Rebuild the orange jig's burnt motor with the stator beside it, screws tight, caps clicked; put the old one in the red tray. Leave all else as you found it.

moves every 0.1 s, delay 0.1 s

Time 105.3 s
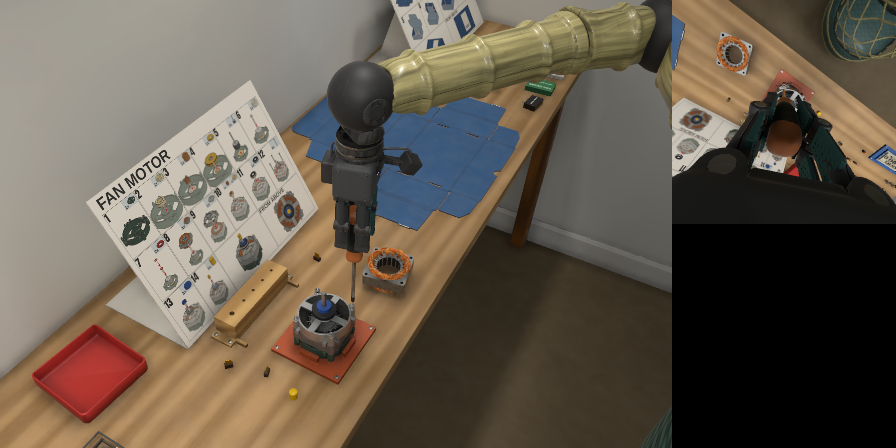C542 R508670434499600500458500409027e621611476

R500499499500550500500
R500500499500549500500e499500500
R500499499500549500500
R500500499500550500500e499499500
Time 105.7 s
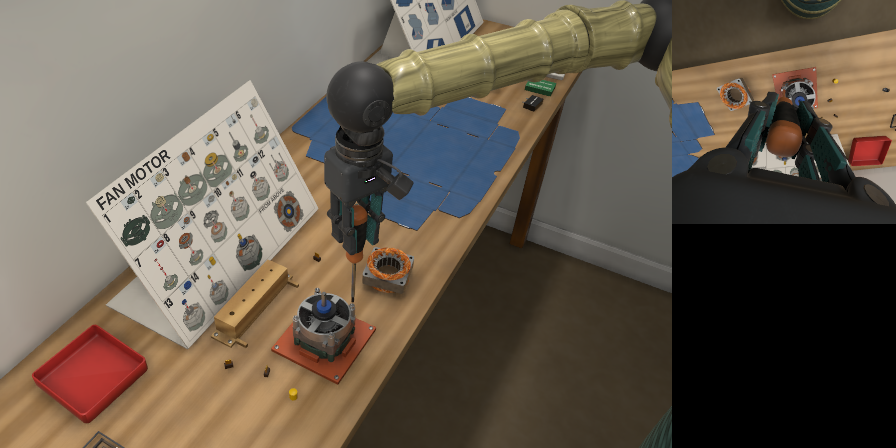C542 R508670434500600501407500463027e620610476

R500500499500550501500
R500499499501550500500e498499500
R500498499500543500500
R499499499500524500500
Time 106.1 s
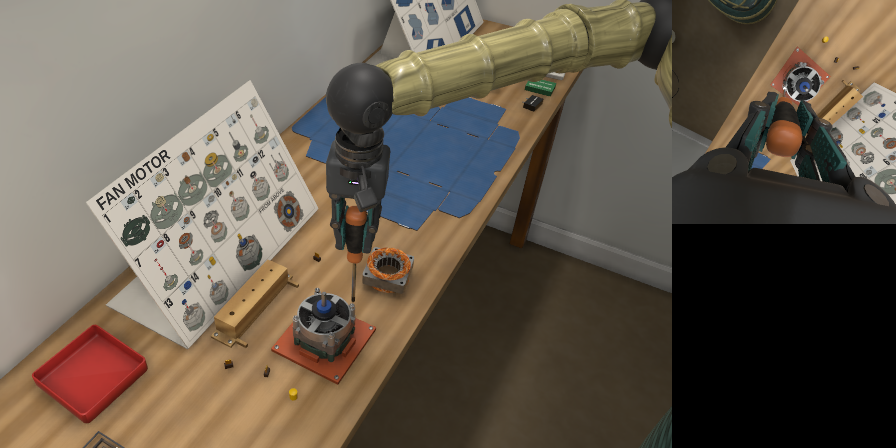C542 R508670434501600501406500533027e620610476

hold
hold
R500503499
R500506499500500501500
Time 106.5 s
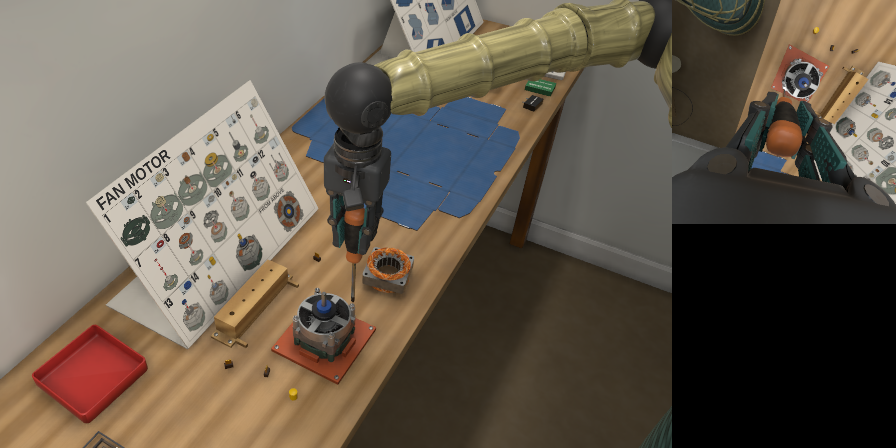C542 R508671434501600501408500539027e620610476

R500507500
R500506500500497500500
R500503500500478500500e500504500
R500502499501459500500
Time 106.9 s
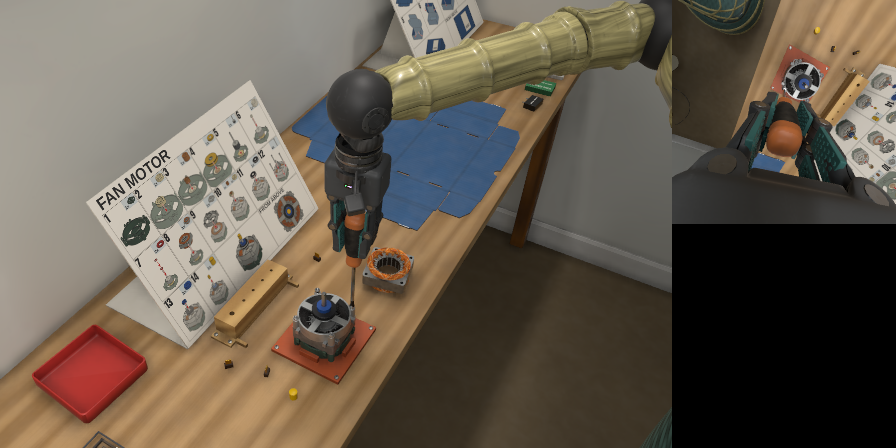C542 R507673434500600501403499526027e620611476

R500502500500451500500e502502500
R500502500500449500500
R500502500500449500500e502504500
R500502500500450500500
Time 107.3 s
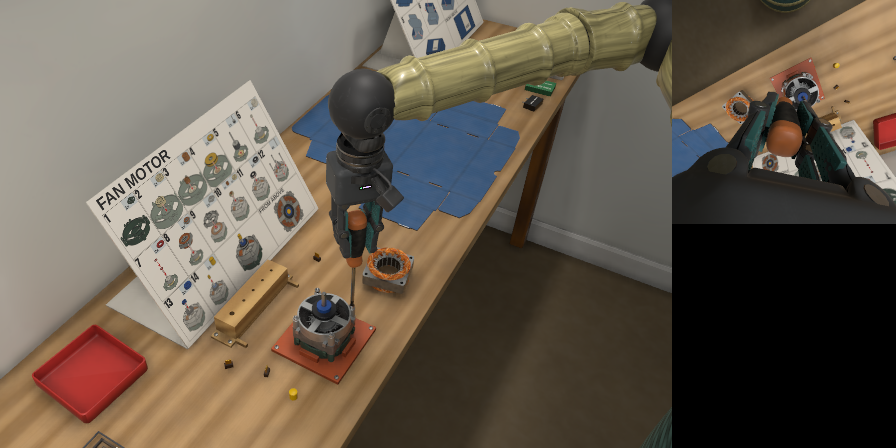C542 R508673434499600501411499454027e621611476

R500503500500450499500
R500503500501450499500e499502500
R500503500501450500500
R500503500500450499500e501503501
